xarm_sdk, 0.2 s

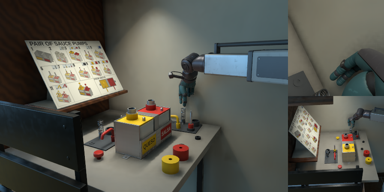R 648 -439 115, 0 0 -100, 39 -92 0, 35, tips 14 22 122, 24 73 123, 6 73 123, -9 32 78, -18 32 70. Base. Camera 385 603 388, 40 -89 -22, -91 -41 -3
arm.set_servo_cartesian([648.2, -438.8, 114.8, 179.9, -0.2, 22.7])
arm.set_gripper_position(323)
arm.move_thumb(14.5, 22.5, 121.6)
arm.move_index(23.7, 72.7, 123.1)
arm.move_middle(6.2, 73.0, 123.1)
arm.move_ring(-8.6, 31.5, 78.0)
arm.move_little(-18.1, 32.2, 69.8)
base.move(0.0, 0.0, 0.0)

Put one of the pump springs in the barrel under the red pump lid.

arm.set_servo_cartesian([648.5, -438.7, 110.4, 179.8, -0.1, 22.8])
arm.move_thumb(14.6, 22.7, 122.1)
arm.move_index(23.7, 72.4, 123.0)
arm.move_middle(6.1, 72.2, 123.0)
arm.move_ring(-8.7, 31.5, 77.4)
arm.move_little(-17.7, 32.2, 70.6)
base.move(0.1, 0.0, 0.0)
